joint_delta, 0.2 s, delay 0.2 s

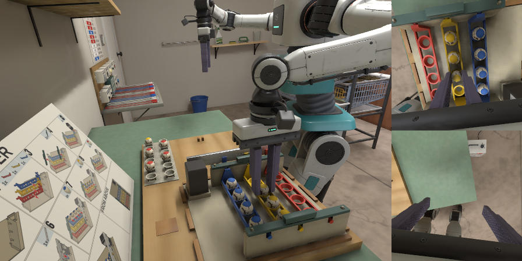R joints 95 28 -79 101 -83 102 -106, 430 -95 247, 0 0 -100, 0 -100 0, 128. L joints 104 112 -117 112 -100 80 -67, 252 541 61, 0 0 -100, 94 35 0, 25. Torso joints 386. Base. Camera 323 987 396, 15 -91 -39, -99 -13 -7

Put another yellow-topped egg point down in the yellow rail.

L500500500500500500500515 B500500500
